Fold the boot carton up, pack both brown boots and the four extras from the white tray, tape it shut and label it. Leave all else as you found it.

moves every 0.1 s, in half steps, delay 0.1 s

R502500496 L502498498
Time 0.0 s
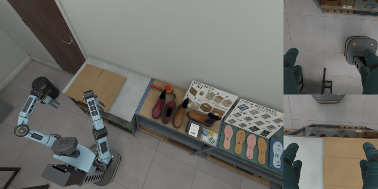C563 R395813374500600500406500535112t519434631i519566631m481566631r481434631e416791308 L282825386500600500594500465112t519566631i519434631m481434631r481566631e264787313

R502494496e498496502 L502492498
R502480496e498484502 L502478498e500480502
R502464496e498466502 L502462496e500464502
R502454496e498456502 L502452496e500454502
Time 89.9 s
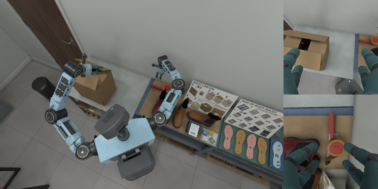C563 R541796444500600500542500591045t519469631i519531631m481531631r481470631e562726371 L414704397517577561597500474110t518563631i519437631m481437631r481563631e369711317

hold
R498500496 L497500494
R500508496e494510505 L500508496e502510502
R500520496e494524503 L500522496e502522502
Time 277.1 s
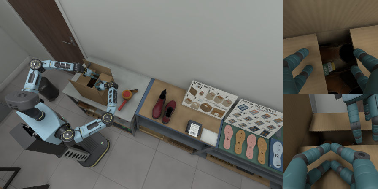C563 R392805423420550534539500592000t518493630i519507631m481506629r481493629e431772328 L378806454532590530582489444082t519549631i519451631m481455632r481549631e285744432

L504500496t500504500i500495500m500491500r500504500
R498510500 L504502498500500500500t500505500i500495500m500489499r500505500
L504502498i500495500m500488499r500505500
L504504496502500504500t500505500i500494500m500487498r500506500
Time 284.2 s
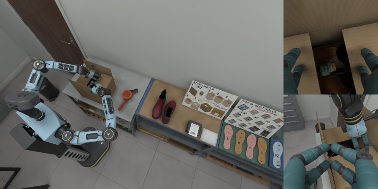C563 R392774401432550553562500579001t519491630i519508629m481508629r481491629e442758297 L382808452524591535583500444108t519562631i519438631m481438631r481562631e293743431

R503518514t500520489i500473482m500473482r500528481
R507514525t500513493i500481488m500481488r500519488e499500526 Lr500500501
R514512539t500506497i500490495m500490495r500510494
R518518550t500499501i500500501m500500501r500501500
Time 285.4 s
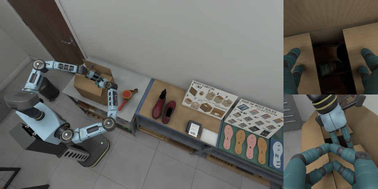C563 R401789424431549553561500579000t519494628i519504627m481508628r481499624e437765319 L381808452523591535583500444108t519562631i519438631m481438631r481563630e294742431

R510572521t500499501i500500501m500498499r500492504 Lr500497501
R507564513t500497502i500504502m500502501r500489506
R502538504 Lr500497501
R498506498
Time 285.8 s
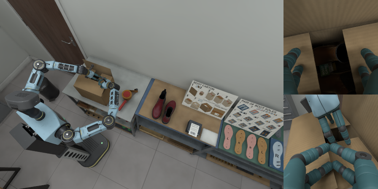C563 R403801428431549553561500579000t519492630i519507629m481510629r481495626e435770322 L382808452523591535583500444108t519562631i519438631m481437631r481562630e293743431

R493466489t500507496i500490494m500489495r500506497
R488432479t500516491i500477486m500476486r500519488 Lm500502501r500498501
R484406466t500519488i500473481m500471481r500526483e517456472
R479396452t500513494i500481489m500481489r500518490e521448455
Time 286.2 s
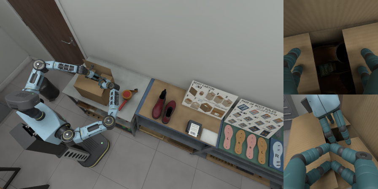C563 R402795426432550553562500579000t519494628i519504627m481506627r481495626e437766319 L382808452523591535583500444108t519562631i519438631m481437631r481562631e293742431

R467408433500502500500t500506497i500490495m500490495r500509496 Lr500498501
R455430416500504500500t500499501i500500501m500500501r500499501
R442466410500510500500t500497502i500504502m500504502r500496503 Lm500502500
R432500413500514500500r500496502 Lr500498501
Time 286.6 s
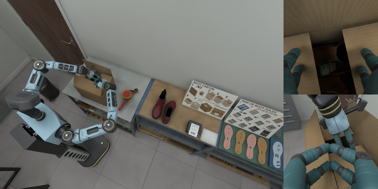C563 R396780415433550555564500577000t519493629i519505628m481507628r481494627e441759306 L382808452523591535583500444108t519562631i519438631m481437631r481562631e293743431

R429538439498520500500 Lm500503500
R432560469500522502500t500506497i500492496m500492496r500508496
R446572506500522502500t500508496i500489495m500489495r500511495e499498510 Lm500502501
R463572532500518502500t500508496i500489495m500488495r500512495e496500537
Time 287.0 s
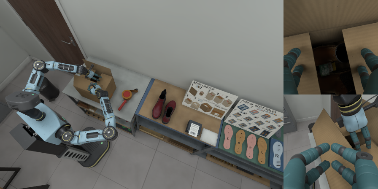C563 R385787406440550563573500569000t519493629i519506628m481506628r481493628e442759299 L382808452524591535583500444108t519562631i519438631m481438631r481562631e293743431

R482564542500512500500t500502500i500498500m500497500r500502500
R497556543t500499501i500501501m500501501r500499501
R506546534500504500500i500501501m500501501r500499501 L498500500
R509542527 L498496500t500496500i500504500m500505501r500495500
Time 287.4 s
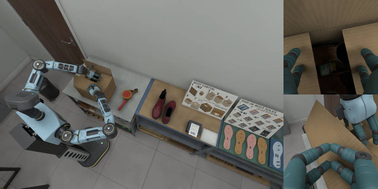C563 R383797413445550567577500564000t519492630i519506629m481506629r481492629e441761306 L382808452523591535583500444108t519562631i519438631m481438631r481562631e293742431

R506538519t500503499i500496498m500497499r500505498 L496482502t500494501i500509502m500509502r500492502
R503536512t500511494i500483490m500485492r500517490 L492466505t500485503i500523504m500524504r500478504
R501530506t500513493i500481488m500484490r500520488 L485442510t500476502i500537501m500537501r500464501
R498524502t500507496i500489494m500491495r500512494 L478422517500502500500t500503499i500495498m500495498r500505498
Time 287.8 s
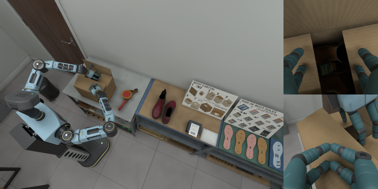C563 R384803416445549567578500563000t519494629i519505628m481504628r481493628e440764308 L381804453524591535583500444083t519551633i519452634m481452634r481549634e292741431

R498516500t500500501i500499500m500501501r500501500 L470402523502508500500e465466494
R498512498t500498501i500502501m500504502r500499501 L465392528504518500500
R498508498i500502501 L465394532508534497500
Rr500499500 L469404532512550497500
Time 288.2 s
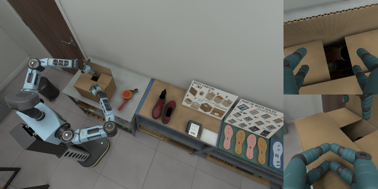C563 R384805416445549567578500563000t519492630i519506629m481505628r481492629e440765309 L376788457526590535579501439096t519557631i519444632m481445632r481556632e284736430

Rt500507497i500490495m500493497r500509495 L479426530516566496500
Rt500516491i500478486m500482488r500520486 L487446530519578494500
Rt500519488i500474481m500477483r500526481 L491466529521588494500e454522505
Rt500512493i500481488m500484490r500518489 L493480529521592494500e464528506
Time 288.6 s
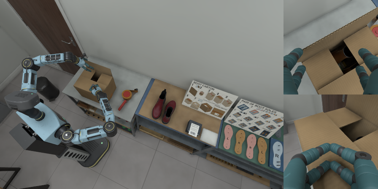C563 R384805417445549567578500563000t519494629i519505628m481504627r481494627e440765309 L373775462542586529549506413099t519557631i519442631m481442631r481558631e275738431

Rt500505497i500491495m500493496r500508495 L495492527521594494500e477532507
Rt500499501i500501500m500503502r500498501 L497500526521592492500
Rt500497502i500504502m500506503r500495502 L499506524521586492500
Rt500497501i500503501 L498510522519576492500
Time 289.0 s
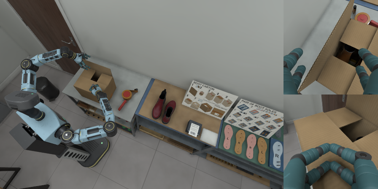C563 R384805417445549567578500563000t519493629i519506628m481505627r481492628e440765309 L373774466557582512497516401100t519557631i519442631m481442631r481558631e272744432

Rt500501499i500498499m500502501r500501500 L500512516515560494500
Rt500511494i500484491m500490493r500514492 L499510512510542497500
Rt500520489i500473482m500479485r500524483 L501506506506524497500
Rt500517490i500477484m500481486r500522484
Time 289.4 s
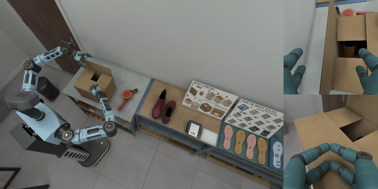C563 R384805417445550567578500563000t519493628i519505627m481505626r481493627e440765309 L373776469561579498465525410100t519557631i519442631m481442631r481558631e274747433

Rt500510495i500486492m500490494r500512493
Rt500503499i500495498m500499500r500502499
Rt500497502i500504502m500507504r500494503 L500498496
Rr500495503
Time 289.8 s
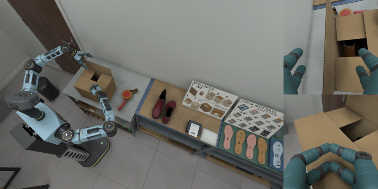C563 R384805417445549567578500563000t519493629i519505628m481505626r481493626e440765309 L373776469561579497463526411100t519557631i519442631m481442631r481558631e274748433

Rt500498501i500503501
Rt500505497i500493496m500498499r500505498
Rt500514492i500480488m500486491r500517489
Rt500519488i500472481m500478484r500525482
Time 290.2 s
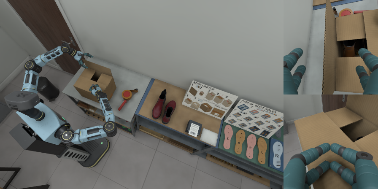C563 R384805417445549567578500563000t519494628i519505627m481505626r481493627e440765309 L373776469561579497463526411100t519557631i519442631m481442631r481558631e274748433

Rt500513493i500481488m500485490r500516489
Rt500506497i500490495m500495497r500507497
Rt500499501i500500501m500504503r500498502
Rt500497502i500504502m500507504r500494504
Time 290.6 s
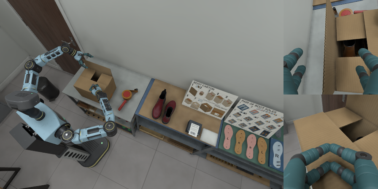C563 R384805417445549567578500563000t519493629i519505627m481505625r481493626e440765309 L373776469561579497463526411100t519557631i519442631m481442631r481558631e274748433

Rm500506504r500495503
hold
Rt500507496i500490495m500495497r500507496
Rt500516491i500477486m500484489r500519488
Rt500519488i500473481m500478484r500525482
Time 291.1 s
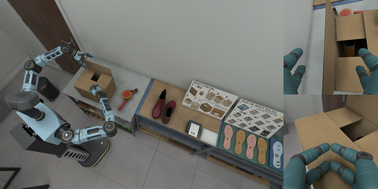C563 R384805417445549567578500563000t519493629i519505628m481506626r481492627e440765309 L373776469561579497463526411100t519557631i519442631m481442631r481558631e274748433

Rt500513493i500481488m500486491r500516490
Rt500506498i500490495m500495498r500507497
Rt500499501i500500501m500504503r500498502
Rt500497502i500504502m500507504r500495503
Rr500495503
hold
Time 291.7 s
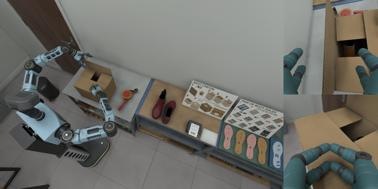C563 R384805417445549567578500563000t519491630i519507629m481506626r481492628e440765309 L373776469561579497463526411100t519557631i519442631m481442631r481558631e274748433

Rt500507497i500490495m500495498r500507497
Rt500516491i500477486m500484490r500518488
Rt500520488i500473481m500478484r500524482
Rt500513492i500481488m500485490r500516489
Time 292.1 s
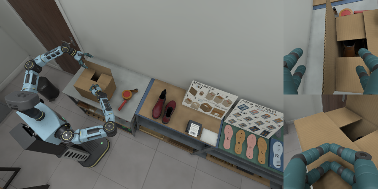C563 R384805417445549567578500563000t519494628i519504627m481505625r481494626e440765309 L373776470561579497463526411100t519557631i519442631m481442631r481558631e274748433

Rt500506497i500490495m500494497r500506497
Rt500499500i500500501m500503502r500497502
Rt500497502i500504502m500506504r500494504
Rr500495503
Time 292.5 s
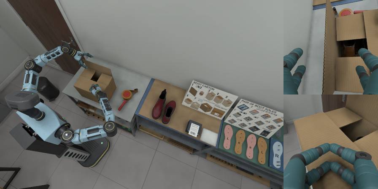C563 R384805417445549567578500563000t519492629i519506629m481506626r481492627e440765309 L373776469561579497463526411100t519557631i519442631m481442631r481558631e274748433

hold
Rt500508497i500490495m500495498r500507497
Rt500517491i500477486m500484490r500519488
Rt500520488i500473481m500478484r500525482
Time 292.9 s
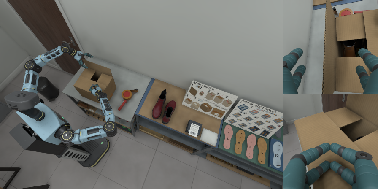C563 R384805417445550567578500563000t519493629i519505628m481506626r481492627e440765309 L373776469561579497463526411100t519557631i519442631m481442631r481558631e274748433

Rt500513492i500481487m500485490r500516489
Rt500506496i500490494m500494497r500506496
Rt500499500i500499500m500503502r500497502
Rt500497502i500504502m500506504r500494504
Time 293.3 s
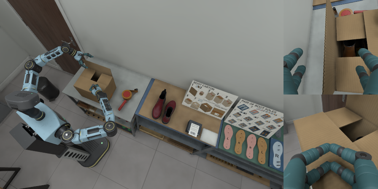C563 R384805417445549567578500563000t519493629i519505627m481505625r481493626e440765309 L373776469561579497463526411100t519557631i519442631m481442631r481558631e274748433

Rt500498501r500495503
hold
Rt500509495i500488493m500493496r500510495
Rt500518490i500475484m500482487r500521486 L500506498
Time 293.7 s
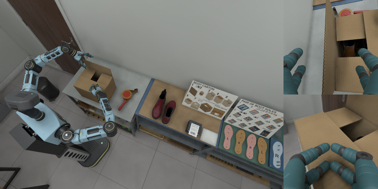C563 R384805416445550567578500563000t519493629i519506628m481506627r481491628e440765309 L373776469561579497463526411100t519557631i519442631m481442631r481558631e274748433

Rt500519489i500473481m500478484r500525482 L498516496
Rt500512494i500482489m500487492r500515491 L495530492500500502500
Rt500505498i500491495m500496498r500506497 L495544489
Rt500498501i500501500m500505503r500497502 L492552481e482512500
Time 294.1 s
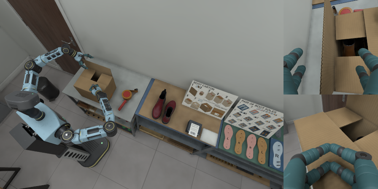C563 R384805417445550567578500563000t519494628i519505627m481505625r481494626e440765309 L372780469561579497463526411100t519557631i519442631m481442631r481558631e273749433

Rt500497502i500504502m500507504r500494503 L489552473
Rt500497501m500506504r500495503 L482540462498498502500
L478526450496500502500
Rt500508496i500488494m500494497r500508496 L476514442492500503500
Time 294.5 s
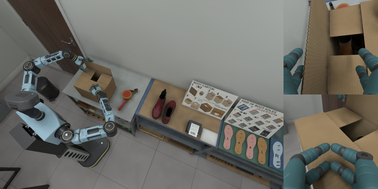C563 R384805416445550567578500563001t519491630i519508629m481506627r481491628e440765308 L370787463560580497463525411100t519557631i519442631m481441631r481558631e267751433

Rt500517491i500476485m500483489r500520487 L475510440490500503500
Rt500519489i500473481m500478484r500525482 L476510442489500505500
Rt500512494i500482489m500486491r500515491 L478514442487500505500m500504501
Rt500505498i500491496m500495498r500506498 L478520444487500505500m500505502
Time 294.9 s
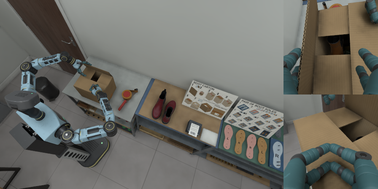C563 R384806417445549567578500563000t519494628i519504627m481505625r481494626e440765309 L366789454558581493462519409101t519557631i519441631m481437630r481558631e262752431

Rt500499501i500501501m500504503r500497503 L478526446485500506500m500507502
Rt500497502i500504502m500506504r500494504 L481530452485500506500i500502501m500509503
Ri500503501r500495503 L481536458485500506500m500512504
L484540462485500506500i500501500m500514504
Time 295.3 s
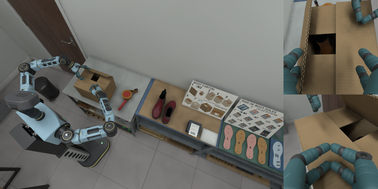C563 R384805416445549567578500563000t519491630i519507629m481507627r481492628e440765309 L363794445556582487462512408099t519557631i519442631m481434629r481558631e258753431

Rt500508496i500488494m500493497r500508496 L486546467485500506500m500516504e494508499
Rt500517490i500476485m500483488r500519487 L489546473487500505500m500516504
Rt500519488i500473481m500478483r500524482 L491544477487502505500i500499500m500516504
Rt500512493i500482489m500486491r500515490 L494536481489502505500m500516503
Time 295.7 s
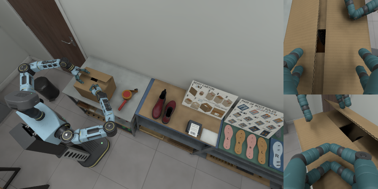C563 R384806417445550567578501563000t519494628i519504627m481505625r481494626e440765309 L360801441554582482462505408099t519557631i519442631m481439630r481558631e257755430

Rt499505497i500491495m500495498r500506497 L494528485
Rt499499501i500501500m500504503r500497502 L497518488494500503500m500515503
Rt500497502i500504502m500506504r500494504 Lm500513502
Rr500495503 L500506496
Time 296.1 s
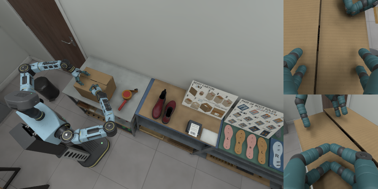C563 R384805417445550567578500563000t518493629i519506628m481506626r481493627e440765309 L360804439553582479462502408100t519557631i519442631m481445632r481558631e257756430

Lm500509501
Rt500508496i500488494m500494497r500508496 Lm500507501
Rt500517490i500476485m500483488r500519487 Lm500505501
Rt500519488i500473481m500478484r500524482 Lm500504501
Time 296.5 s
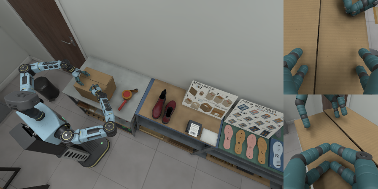C563 R384806417445550567578500563000t519494629i519505627m481505626r481494626e440765309 L360804439553582479462501408100t519557631i519442631m481447632r481558631e257756430

Rt500512493i500482489m500486491r500515491 Lm500503501
Rt500505497i500491495m500496498r500506497 Lm500502501
Rt500499501i500501501m500504503r500497503 Lm500501501
Rt500497502i500504502m500506504r500494504 Lm500500501
Rr500495503 Lm500499500
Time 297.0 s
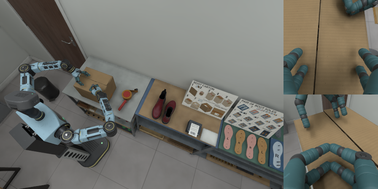C563 R384805417445550567578500563000t519492629i519506628m481506626r481493627e440765309 L360804439553582479462501408100t519557631i519442631m481446632r481558631e257756430

Rt500501500i500499500m500502502r500499501
R500500500t500504498i500495497m500499500r500502499 L502500502t500506500i500495500m500493500r500505500
R498492496t500496500i500503500m500509502r500493501 L505490506m500492499
R497480490t500482502i500519502m500523504r500479503 L507476513m500491499
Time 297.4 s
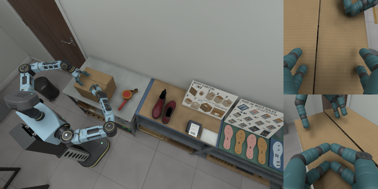C563 R384805416445550567578500563000t519492629i519506628m481506627r481491628e440765309 L360804439553582479462501408108t519562631i519438631m481441632r481562631e257756430

R496462480500500498500t500475502i500527503m500529504r500473503 L513454525496502502500i500499500m500493499
R503448472498500498500m500528504r500479502 L518438534m500494499
R516438462493500495500t500490500i500513501m500521502r500489501e506458465 L520428540m500496499e529490507
R538436458489500491500i500505500m500514501r500497500e506458459 L520426538e539474508
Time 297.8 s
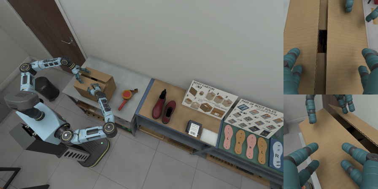C563 R384798412446551567578500563047t519468631i519531631m481533631r481467631e441760305 L362795444552582477461499408111t519564631i519437631m481434631r481563631e261754432

R564440457485500488500t499500500i500501500m500507501e503460457 L515432529m500500499e531474505
R586446458480498482500t500501500m500501500r500501500 L512438519m500502500e528472503
R600452461480494478500t500501500i500499500m500494500r500502500 L509444511500498498500m500503500e522476502
R605458464481490472500m500493500 L513446505500494498500e520482502
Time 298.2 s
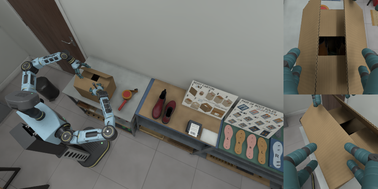C563 R397789406451563561577499563048t519468631i519532631m481538631r481467631e442754297 L365784449552582477461499408111t519564631i519437631m481435631r481563631e266749432

R605468468486480465500m500494500 L516448496500490500500e518478500
R600476473491470459500t500501500m500496500 L521446488502486500500
R594486478497460454500r500501500 L526442479502482500500
R586492481501452450500 L531438472502478500500
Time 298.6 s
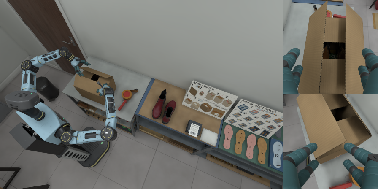C563 R415785401458576550566487574046t519469631i519531631m481532631r481468631e441751297 L368775448554582481468499405111t519564631i519437631m481437631r481563631e268745432

R579496483503444449500i500499500m500498500r500501500 L533438470502476500500
R575500484503440449500r500501500 L533438470502474500500
R569506486501438452500 L533438470502476498500
R567508489499438454500 L533438470500476498500
